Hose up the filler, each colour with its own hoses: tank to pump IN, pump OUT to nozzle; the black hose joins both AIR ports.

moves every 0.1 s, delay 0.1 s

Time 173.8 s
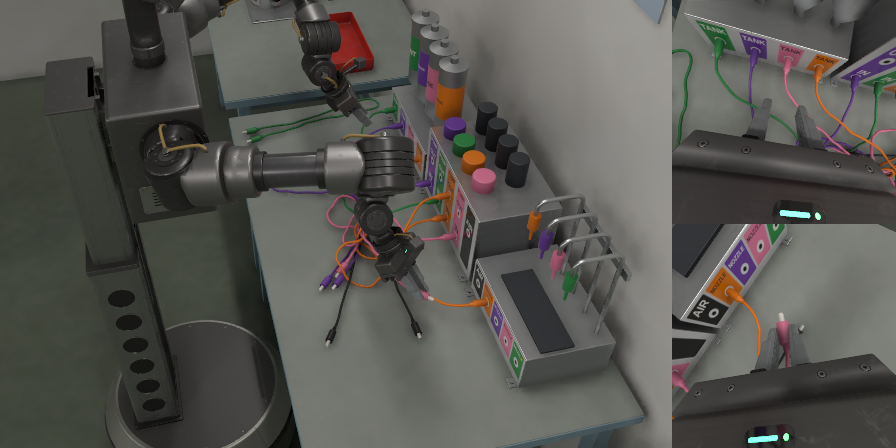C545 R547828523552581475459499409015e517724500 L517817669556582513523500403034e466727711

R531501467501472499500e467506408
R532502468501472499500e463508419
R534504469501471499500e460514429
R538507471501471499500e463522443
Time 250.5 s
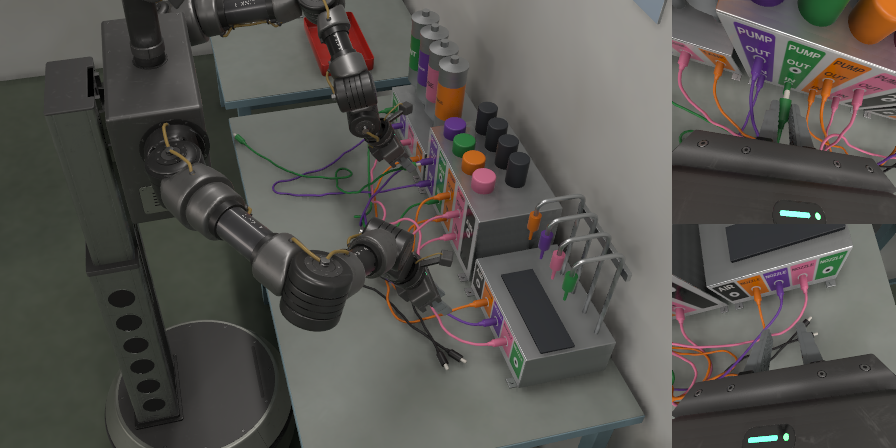C545 R553818512557581513522500403034e489734451 L545814614555582515526501403014e490719649

L514523503e502528507
L507515503
L502508502
hold
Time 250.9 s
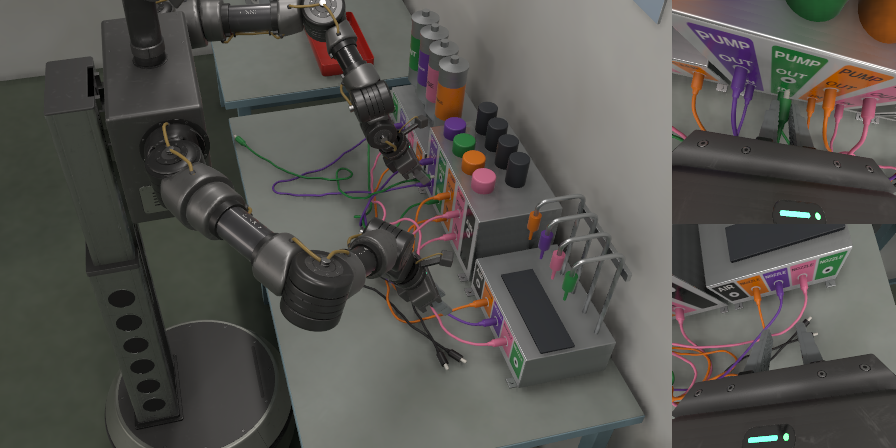C545 R553818512557581513522500403034e489734451 L552823615556582513522500403014e491730651

hold
L500500500
hold
hold
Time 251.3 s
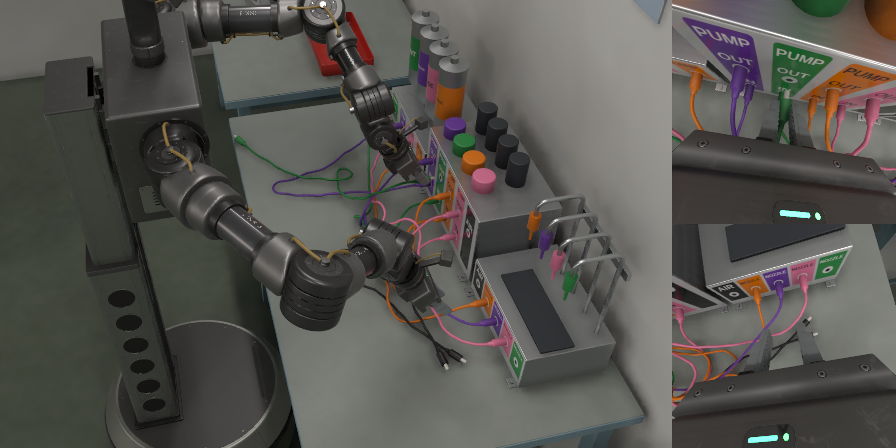C545 R553818512557581513522500403034e489734451 L552823615556582513523500403014e491730651

hold
L503500501
L506501501
L508501502
L508501502
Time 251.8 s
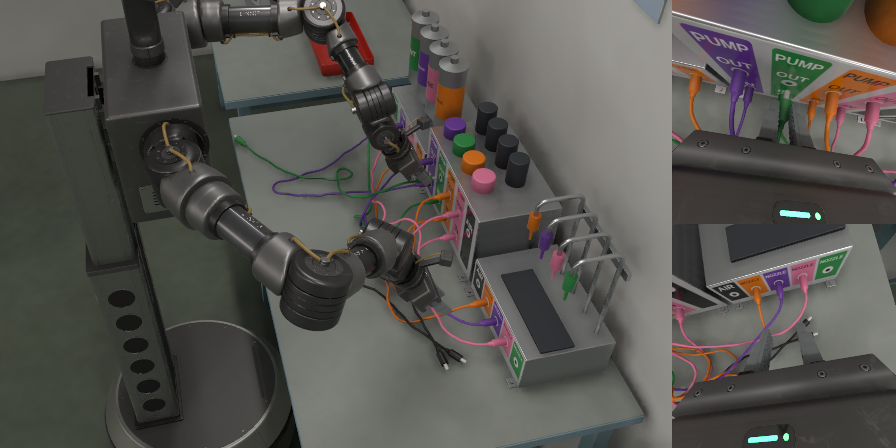C545 R553818512557581513522500403034e489734451 L554824615555582513523501403014e491731651

L508500502
L508500502
L509499503
L510499504
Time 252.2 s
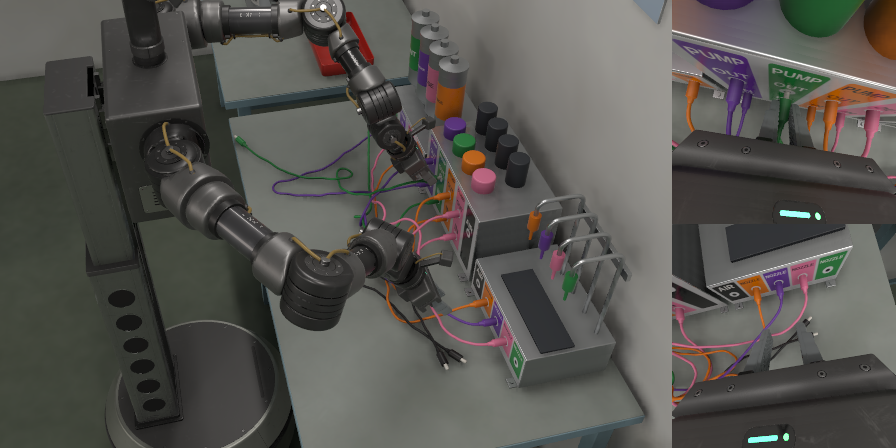C545 R553818512557581513522500403034e489734451 L556824616555582513523500403014e491732650

L510499504
hold
hold
L510500505500500497500
